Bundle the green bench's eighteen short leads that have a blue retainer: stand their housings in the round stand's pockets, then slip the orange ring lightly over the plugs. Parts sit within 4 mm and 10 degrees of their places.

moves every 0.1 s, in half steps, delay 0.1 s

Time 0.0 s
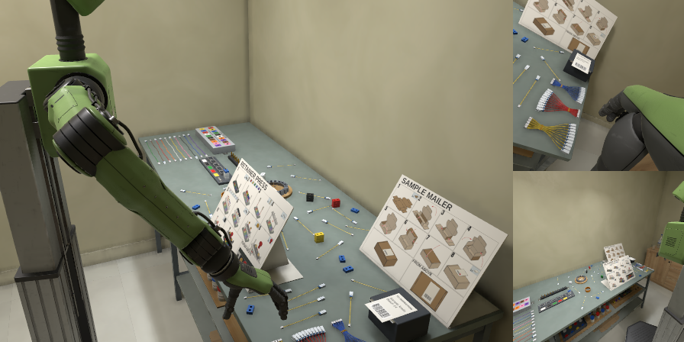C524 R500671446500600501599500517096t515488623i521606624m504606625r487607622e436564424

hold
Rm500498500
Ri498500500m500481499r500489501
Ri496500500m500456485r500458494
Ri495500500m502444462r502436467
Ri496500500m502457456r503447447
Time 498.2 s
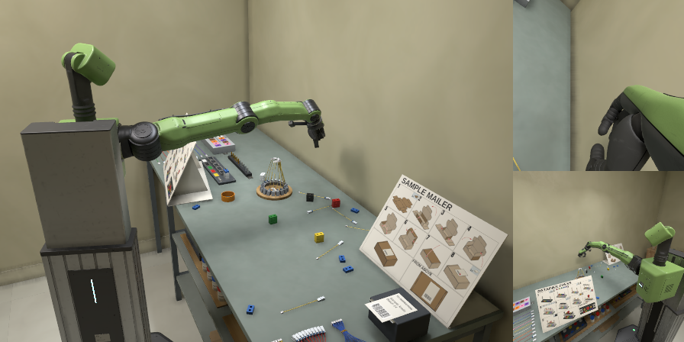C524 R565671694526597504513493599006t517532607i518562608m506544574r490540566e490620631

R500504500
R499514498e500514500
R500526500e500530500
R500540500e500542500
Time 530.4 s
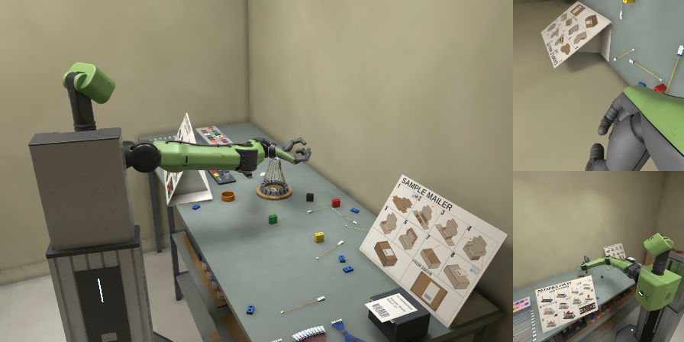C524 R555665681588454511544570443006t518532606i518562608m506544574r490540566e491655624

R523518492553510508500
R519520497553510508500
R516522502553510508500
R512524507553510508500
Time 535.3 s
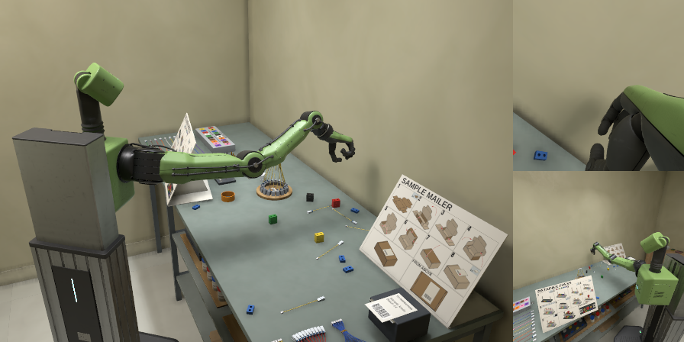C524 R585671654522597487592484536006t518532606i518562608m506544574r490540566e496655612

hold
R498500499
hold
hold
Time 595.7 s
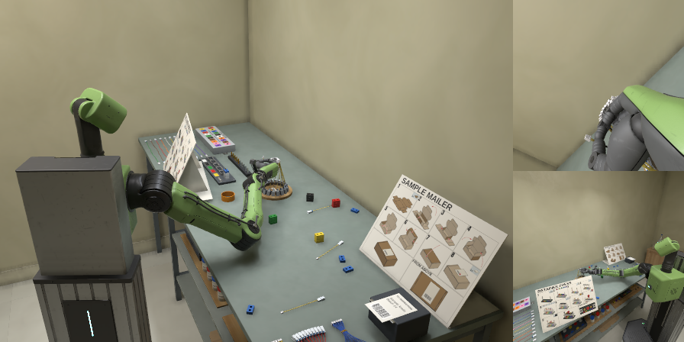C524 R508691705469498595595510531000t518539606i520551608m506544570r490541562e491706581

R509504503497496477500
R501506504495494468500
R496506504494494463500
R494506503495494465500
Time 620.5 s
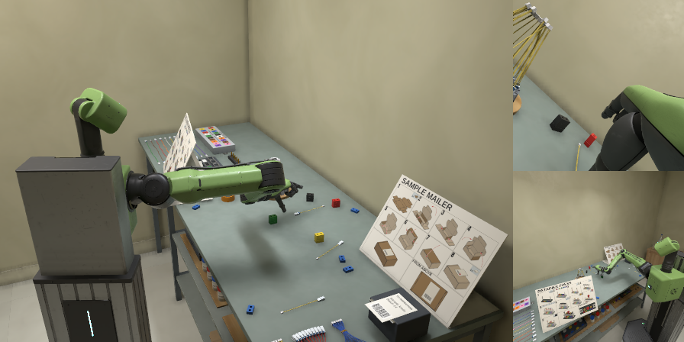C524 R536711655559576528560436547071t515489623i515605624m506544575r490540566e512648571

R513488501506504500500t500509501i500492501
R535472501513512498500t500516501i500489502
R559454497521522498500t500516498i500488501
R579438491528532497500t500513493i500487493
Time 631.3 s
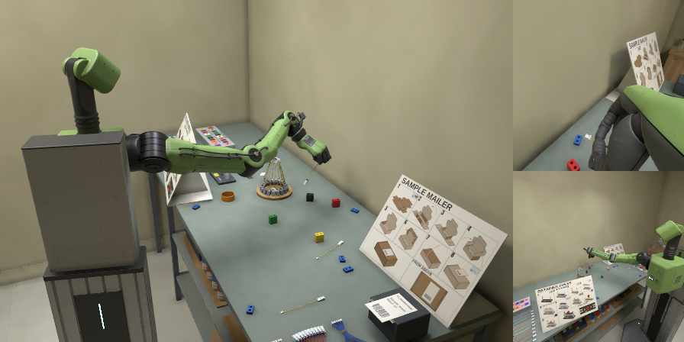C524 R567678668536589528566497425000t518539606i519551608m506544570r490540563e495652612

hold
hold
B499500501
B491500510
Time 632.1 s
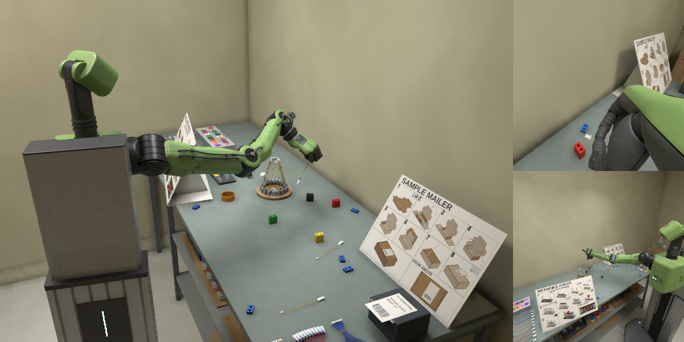C524 R557678674533589531573497432000t518539606i519551608m506544570r490540563e491652612

B455498555
R499502503 B465499543
B479499526
R502502504
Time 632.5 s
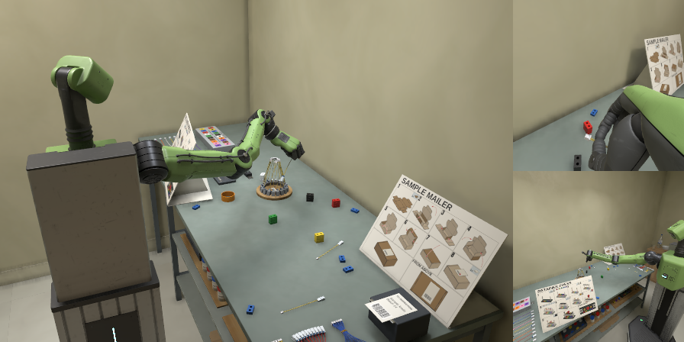C524 R540677681528589536582497443000t518539606i519551608m506544570r490540563e484653609

R503502503
hold
hold
hold
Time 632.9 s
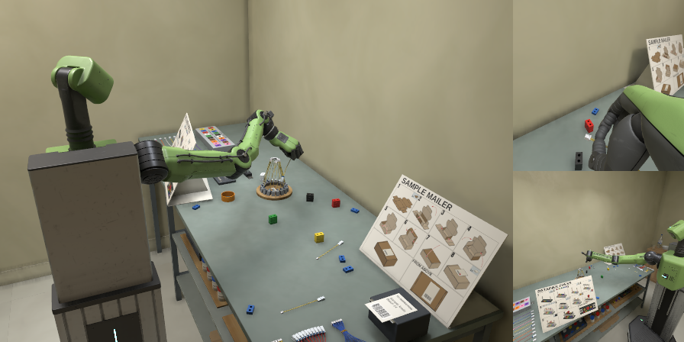C524 R540678681528589536583497444000t518539606i519551608m506544570r490540563e483652609

R525500502504494489500
R552506508508488477500
R573504512512480467500
R579498516512472462500
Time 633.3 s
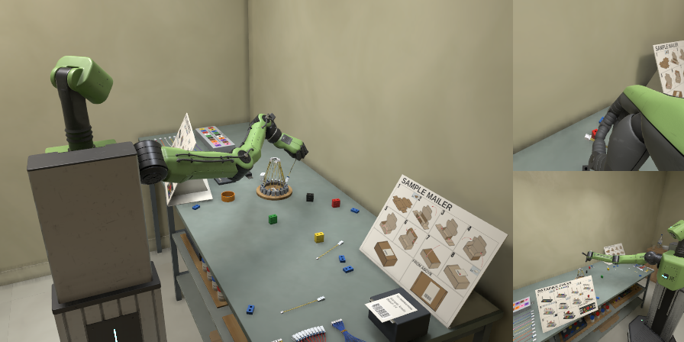C524 R547678682535584541585490449000t518539606i519551608m506544570r490540563e485653607

R571492519511464460500
R560488522512460462500
R544488527510456467500
R530488529505452472500
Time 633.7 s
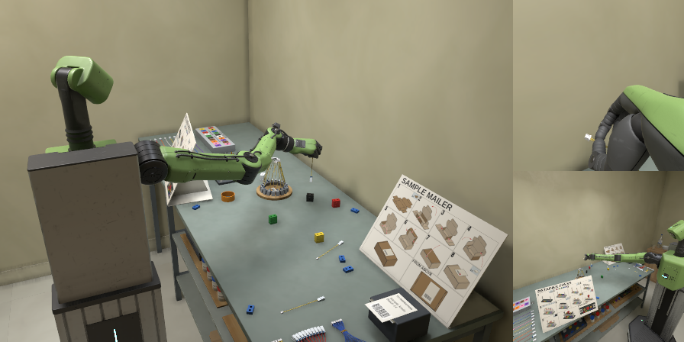C524 R560677687543571556590471467000t518539606i519551608m506544570r490540563e492652598

R514490527502450475500
R498494525499448478500
R482502523495446485500
R470510522492446491500
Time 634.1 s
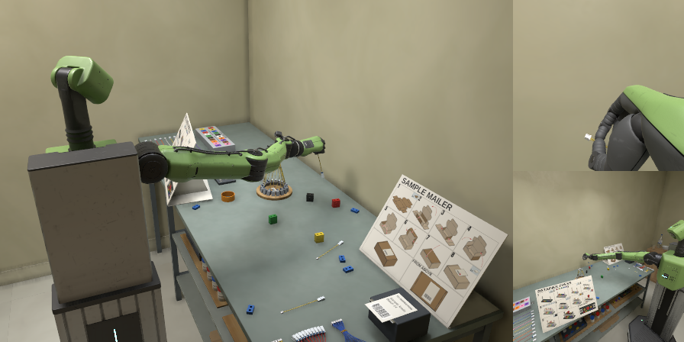C524 R564675693532563571589455499000t518539606i519551608m506544570r490540563e498647591

R459518516487446495500
R452524510484446498500
R444532500481448502500
R438538492478450505500
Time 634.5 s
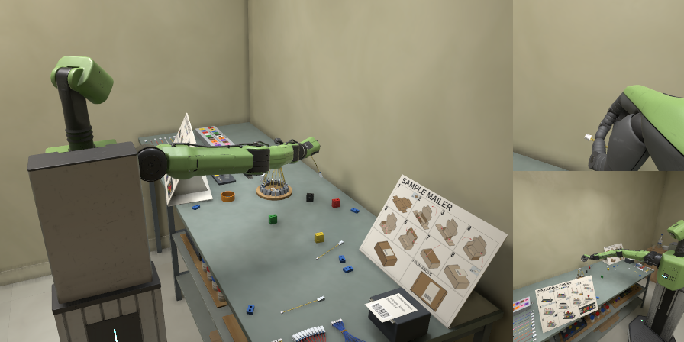C524 R555678696506568573579452538000t518539606i519551608m506544570r490540563e501641588

R436540484473452509500
R438540477472456510500
R446536475476464510500
R457526477480472509500
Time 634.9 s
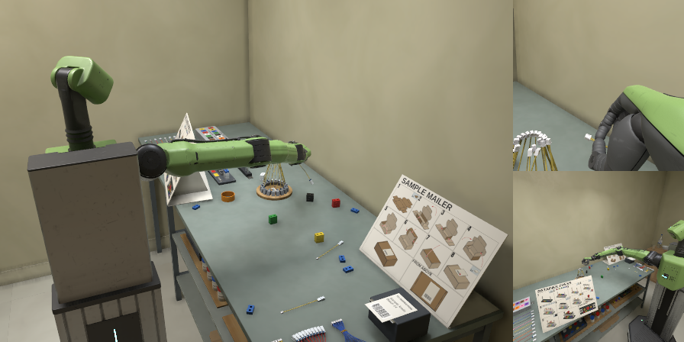C524 R539689692477581555561468573000t518539606i519551608m506544570r490540563e501635588

R476514484487484506500
hold
hold
hold
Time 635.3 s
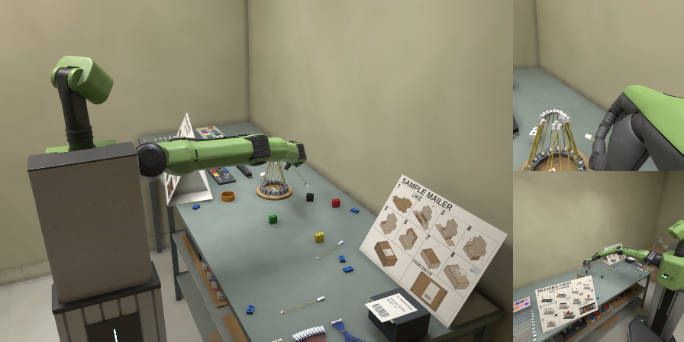C524 R535691689469583546554476581000t518539606i519551608m506544570r490540563e501633589

hold
hold
R497500499502500504500
R494500501504502509500
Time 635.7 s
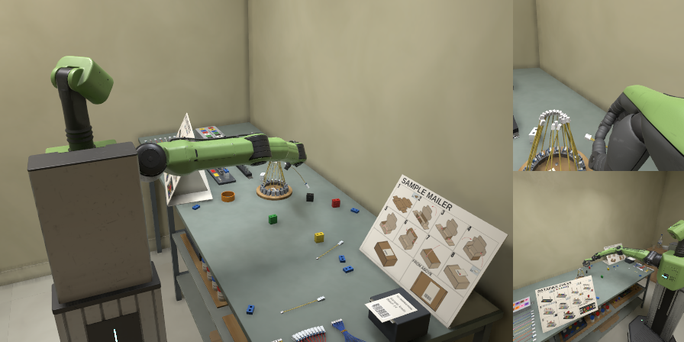C524 R535691689469583546554476581000t518539606i519551608m506544570r490540563e501633589

R489498500505502517500
R482498499509502527500
R476498500511502536500
R470496502514504542500
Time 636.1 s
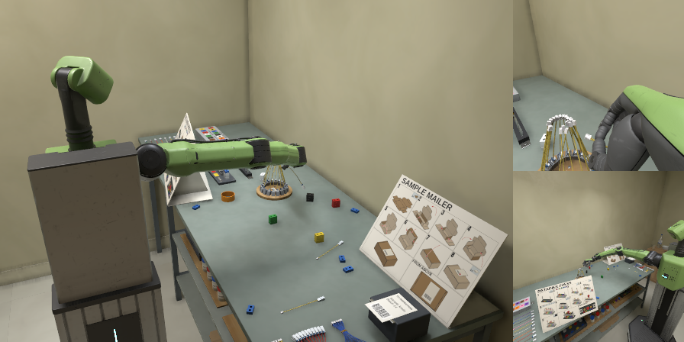C524 R531691689457575551559480579000t518539606i519551608m506544570r490540563e502636588

R465494504514502546500
R459494505514500548500
R455492506514498548500
R454490509514498548500
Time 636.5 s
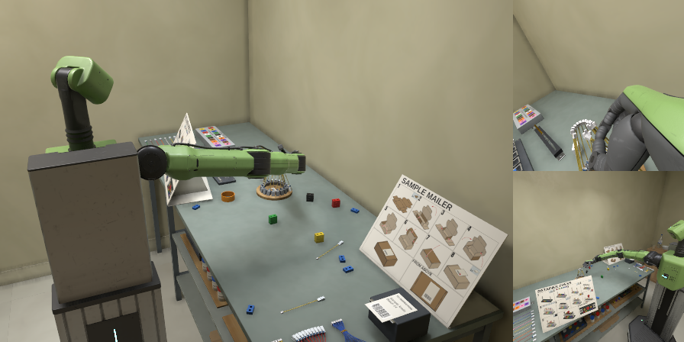C524 R523689690436551558564494577000t518539606i519551608m506544570r490540563e501643586

R451490512514498548500
R449490518511498545500
R451494528507504536500
R454498535507508525500
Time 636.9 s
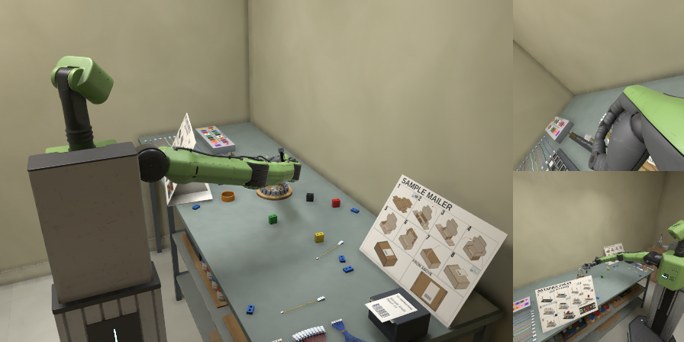C524 R513686693424524560563507577000t518539606i519551608m506544570r490540563e499652586

R461506532506510508500
R469510524506506493500
R478512514511500480500
R480516504514496472500
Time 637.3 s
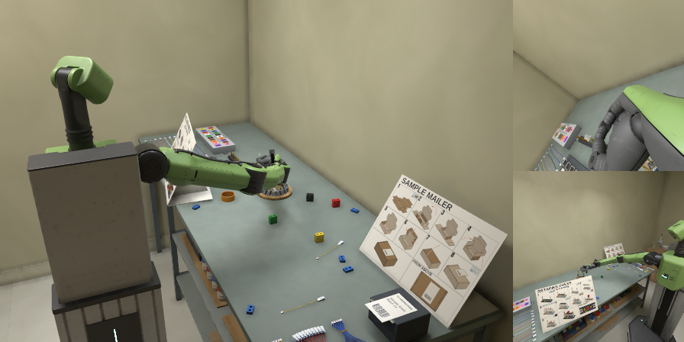C524 R504687700426516565566507574000t518539606i519551608m506544570r490540563e497657586

R484516498518492471500
R486512493519490472500
R490508491516490476500
R491506493512492482500
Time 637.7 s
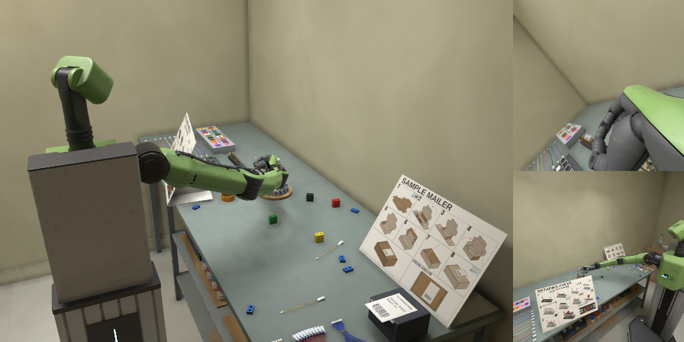C524 R501690700426523563561484578000t518539606i519551608m506544570r490540563e494662588

R494504496509496490500
R497502497505498496500
hold
hold
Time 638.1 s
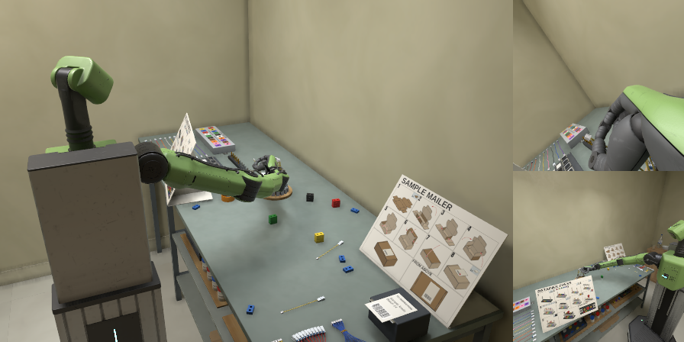C524 R500691699425525562557476579000t518539606i519551608m506544570r490540563e492664588

R501500502499502503500
R504500505497504508500
R509498507492508517500
R517498508491512524500
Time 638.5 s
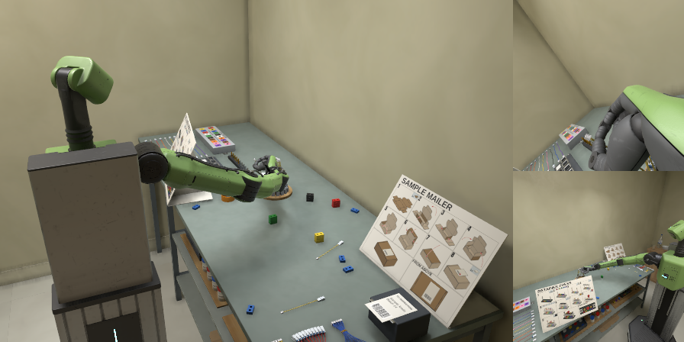C524 R500691699426523563560480578000t518539606i519551608m506544570r490540563e492664589

R521498508490514528500
R522500510490514528500
R519498509491514525500
R517498508492512523500
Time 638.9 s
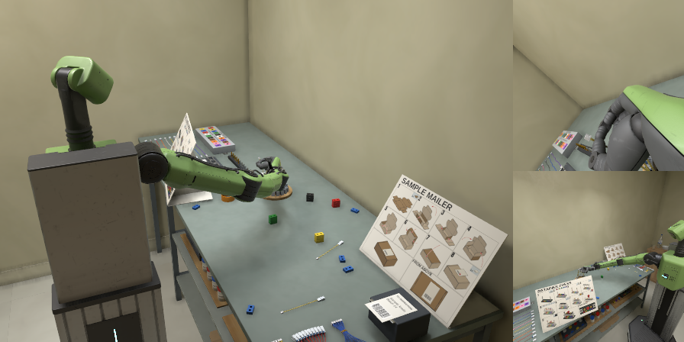C524 R505690702429513569569498572000t518539606i519551608m506544570r490540563e492664589

R511498506495508518500
R508498503496506511500
R505500502498504505500
hold
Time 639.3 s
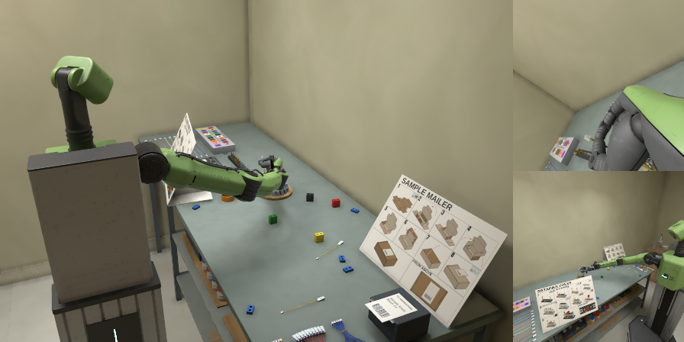C524 R507690703431508572573508568000t518539606i519551608m506544570r490540563e493664589

R500500500501500502500
hold
hold
hold
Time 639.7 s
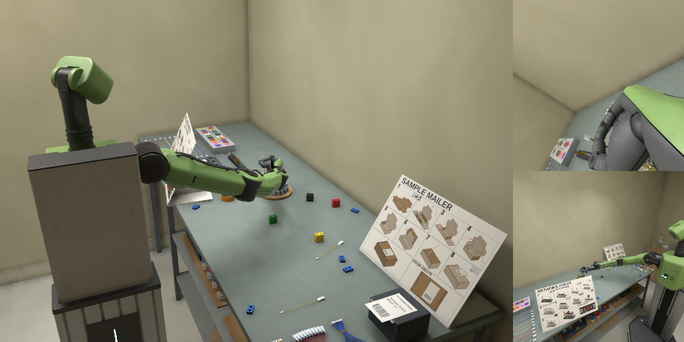C524 R508690703432507573573510568000t518539606i519551608m506544570r490540563e492664589

hold
R498502501
hold
R499504498
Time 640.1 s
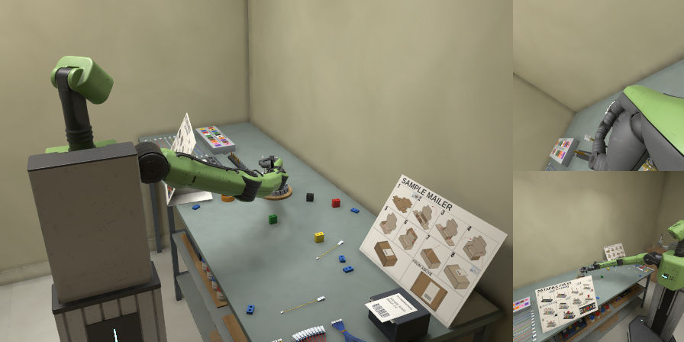C524 R507690703432507573573510568000t518539606i519551608m506544570r490540563e492664589

R499506498
R499506498
R499506498502500499500
R504504498506500493500
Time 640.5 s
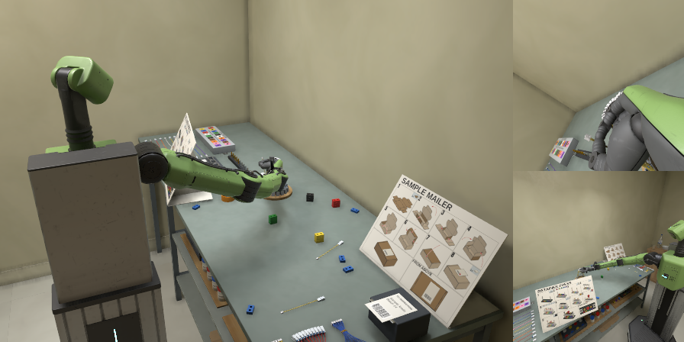C524 R508691703432507573573509568000t518539606i519551608m506544570r490540563e492665589

R510502498511500484500
R513502499515500478500
R510502498519500472500
R504504498520500472500
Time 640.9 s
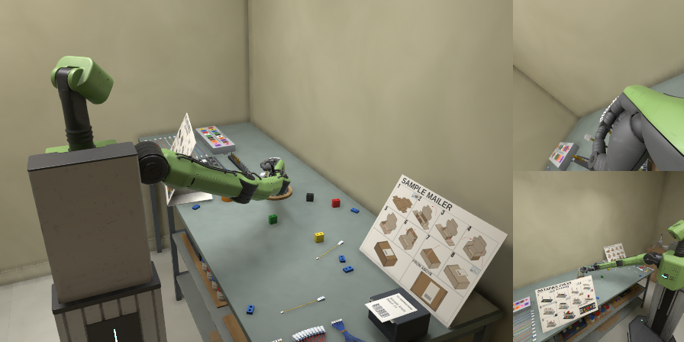C524 R509692702432508573573498568000t518539606i519551608m506544570r490540563e489667591

R501504497521502473500
R496506495519502474500
R491506495519502474500
R489506494518502475500
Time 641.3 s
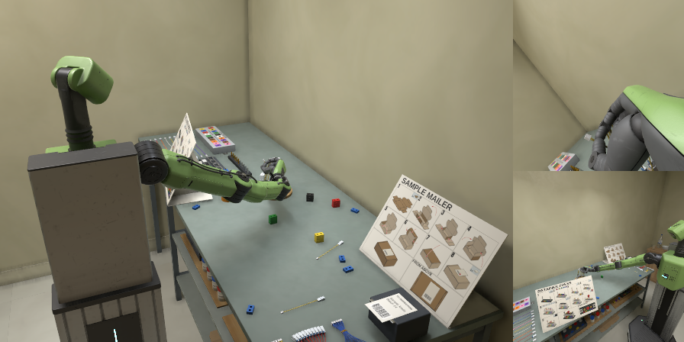C524 R510693702435511576570470564000t518539606i519551608m506544570r490540563e483669598

R489506494517504473500
R489508494513504470500
R489508496509504470500
R492504497506502473500
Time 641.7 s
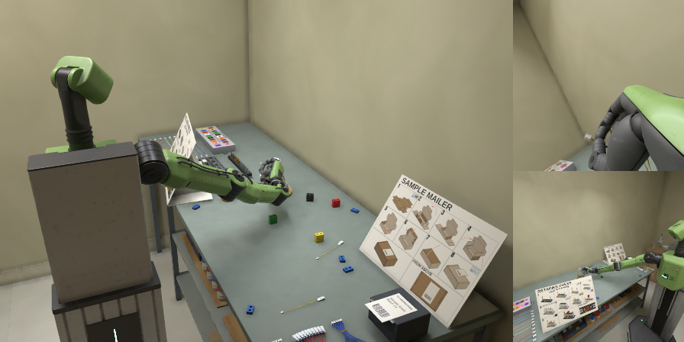C524 R507695701440516579563449558000t518539606i519551608m506544570r490540563e479670603

R495502498506502478500
hold
hold
R498500501500500500500
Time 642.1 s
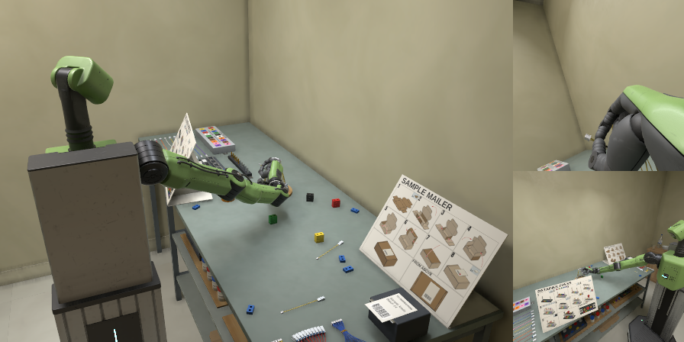C524 R507696701444521580557440556000t518539606i519551608m506544570r490540563e478670603

hold
hold
Rt500501500i500499500
Rt500499500i500501500
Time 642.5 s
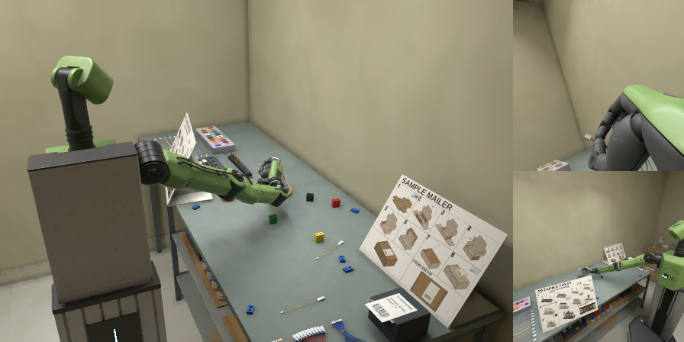C524 R507696701444521580557439556000t518539606i519551608m506544570r490540563e478670603

Rt500497500i500502500
Rt500496500i500504500
Rt500492500i499510500m500500501r500500501
Rt500495500m500500502r500500502
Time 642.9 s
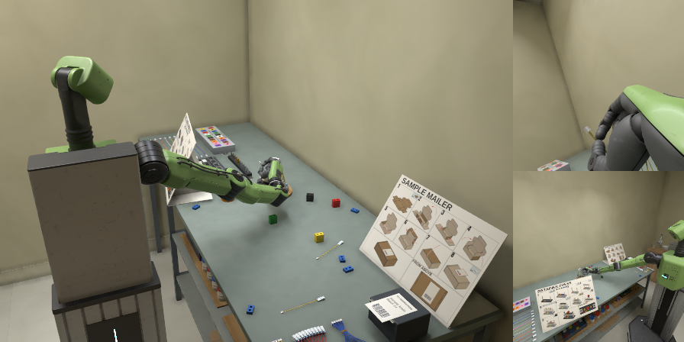C524 R507696701444521580557440556000t518536606i519554608m506544570r490540563e478670603

Rr500500503
Rm500500503
hold
hold
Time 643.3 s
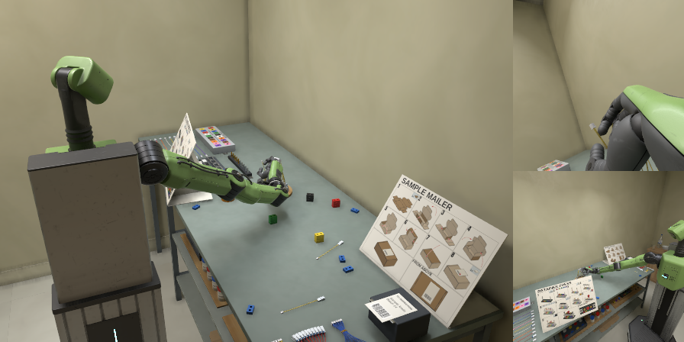C524 R507696701444521580557440556006t518532606i518562608m506544573r490540565e478670603

hold
R501500497
R508500488499498498500
R515498478498496496500
R519498472497494497500
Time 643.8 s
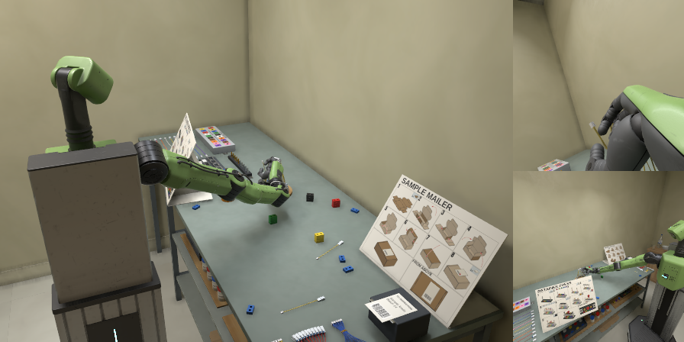C524 R507696700443521580557439556006t518532606i518562608m506544574r490540566e479670603

R520496472497494497500
R524490466498492494500
R526480460499490494500
R525460463502488495500
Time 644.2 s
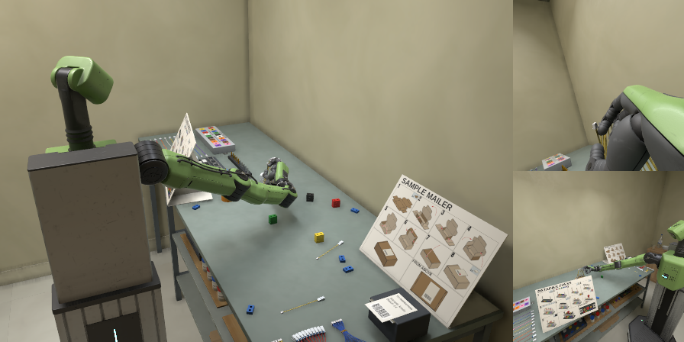C524 R512695693441524577552439560006t518532606i518562608m506544574r490540566e483669599

R520448472505488496500
R509462485504492498500
R500486496502496499500
hold
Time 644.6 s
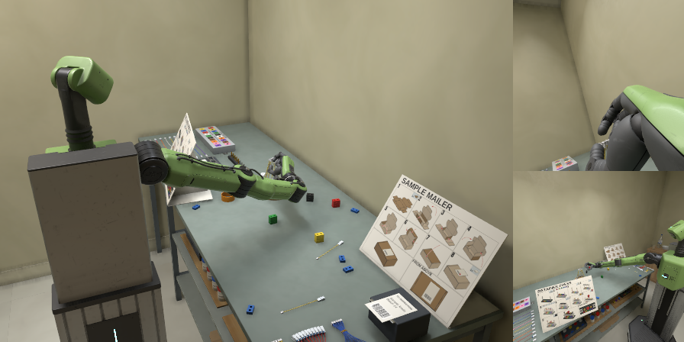C524 R516687687435525572545436562006t518532606i518562608m506544574r490540566e487664597

hold
hold
Rt500497505i498504506
Rt500485514i497517515
Rt500472518i497533516
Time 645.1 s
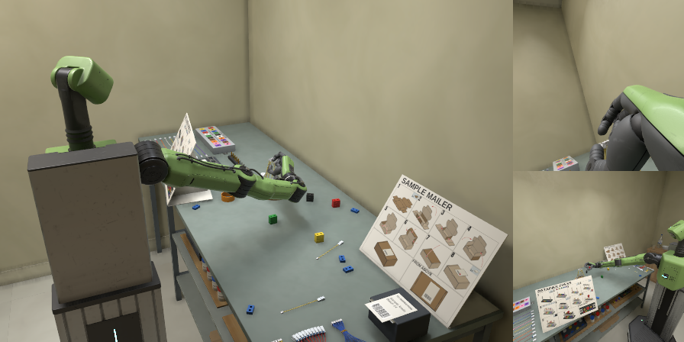C524 R516687687435525572545436562009t518530609i517565612m506544574r490540566e487664597

Rt499462512i499534510
Rt499473505i500526501
Rt498484499
Rt498493498
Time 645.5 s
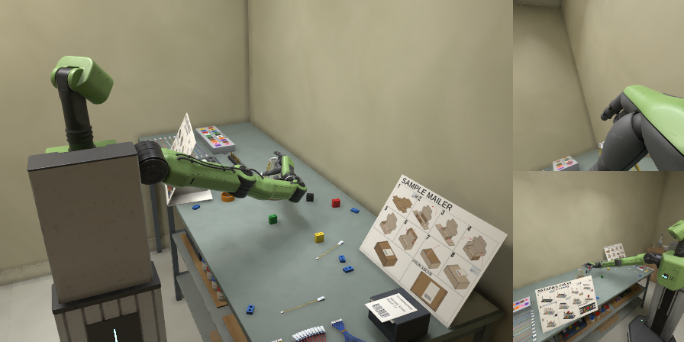C524 R516687687435525572545436562066t517493625i515603625m506544574r490540566e487664597

hold
R503498501500502500500t499505500i500496501
R519498514497512497500t500515501i500488501
R537496530491522493500t500515501i500489501
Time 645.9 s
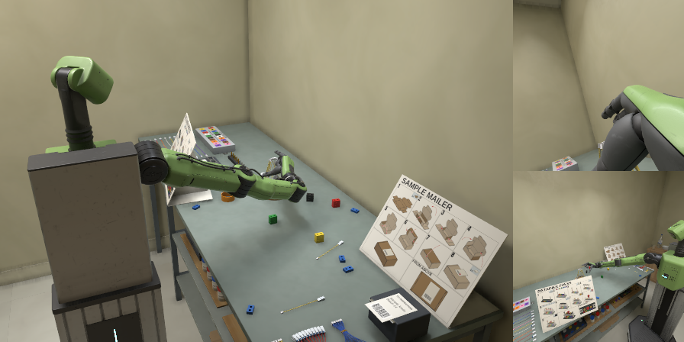C524 R517687688436525573546436562066t515492624i515603625m506544574r490540566e487664597

R556496543483534490500t500513500i500487500
R568498547480542489500t500512500i500488500
R575502544478546490500t500514500i500487500
R577504537476550491500t500513500i500487500
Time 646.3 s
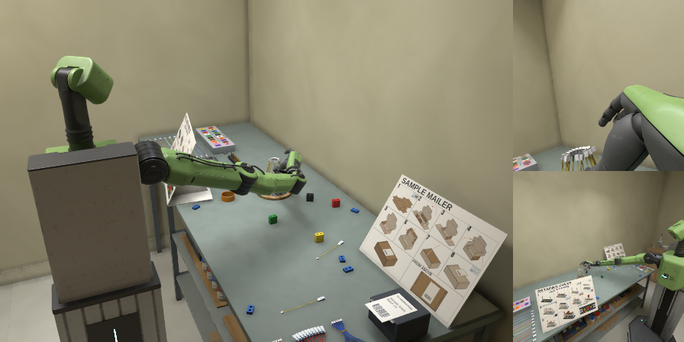C524 R530687697458538583557440556040t515509624i515586625m506544574r490540566e489662597

R575508528477550492500t500511500i500488500
R573512517475550493500t500509500i500488500
R569514507474550496500t500508500i500489500
R563514499475550498500t500507500i500495500
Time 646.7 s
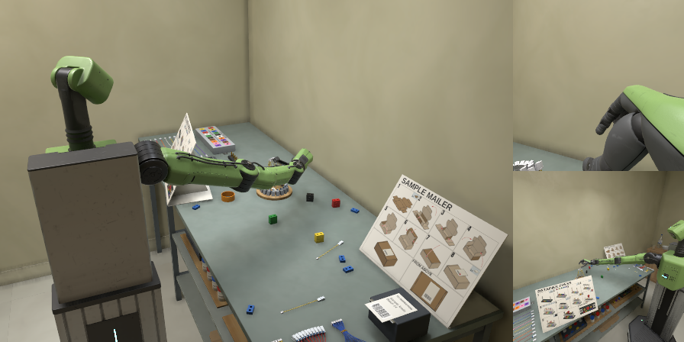C524 R547690702491554583572446543020t515523625i515571625m506544574r490540566e489659598

R556516489474548500500t500503500i500496500
R549518481473548503500t500500499
R542516471472548506500t500501499i500496499m500500499r500500499
R535514465471546508500t500502500i500499500m499500500r500500501
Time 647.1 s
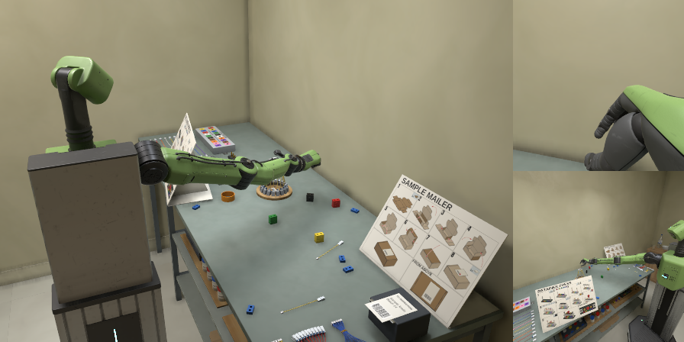C524 R559694699517569570585453525013t515527624i515566625m506544574r490540566e488658600

R526510458470546511500i500498499m500500499r500500499
R514510452470544515500t500502500i500499500m500500498r500500499
R506506447469542518500i500498500r500500497
R497500442467540521500t500502500i500500501m500500501r500500501
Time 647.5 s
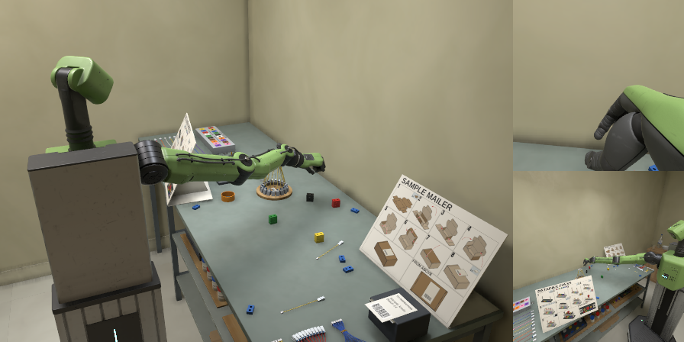C524 R564697689529584545594465505010t515529624i515564625m506544573r490540565e486656604

R487494440469538524500t500499500i500501500
R478488438470536526500
R469480437470536531500
R462474436473532533500e497466514
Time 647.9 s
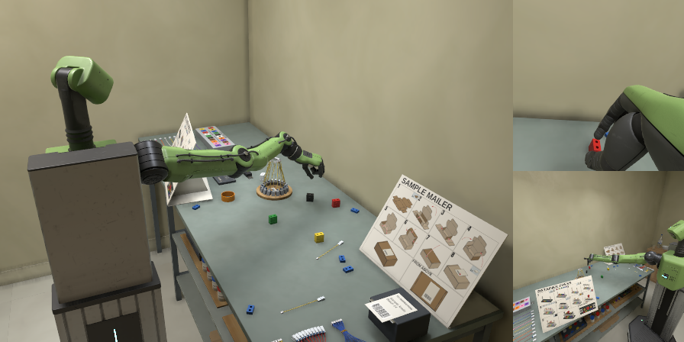C524 R561696675521596517597481485010t515529624i516564625m506544574r490540566e485651608

R457466436475530537500
R456458438477528538500
R457464447482522534500e504466505
R467468460488516527500e507480501
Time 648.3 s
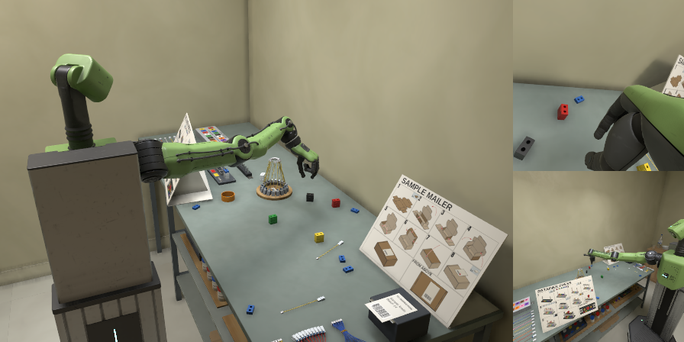C524 R552690663500600500595500468011t515529624i516564625m506544574r490540566e484642611

R481484476492508517500
hold
R498498496
hold
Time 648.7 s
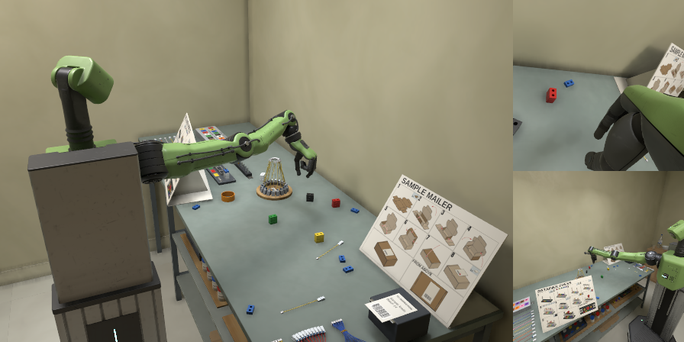C524 R547685658486599495591510461011t515529624i516564625m506544574r490540566e485640611

hold
hold
R498500501 B503500504
B510500518
R495500504 B517501536
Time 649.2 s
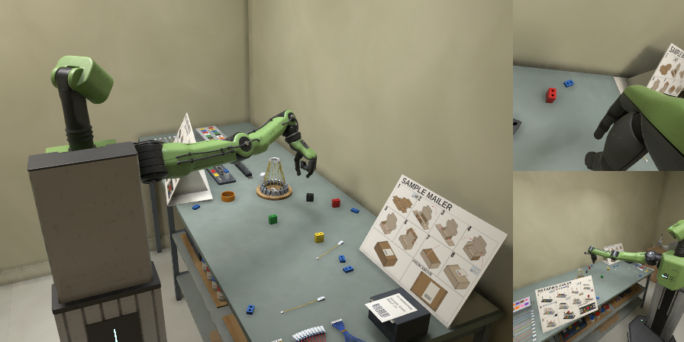C524 R547685658486599495591510461011t515529624i516564625m506544574r490540566e485640611

R493502509500500500500 B520501547
B517501542
R499498498 B509501524
hold
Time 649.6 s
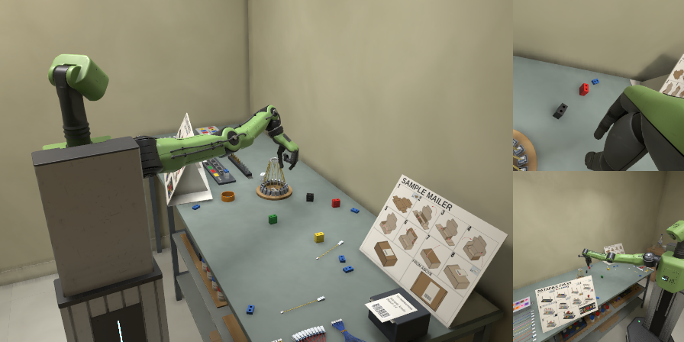C524 R529686680487599493595510470011t515529624i516564625m506544574r490540566e473640626

R509496489
hold
hold
hold
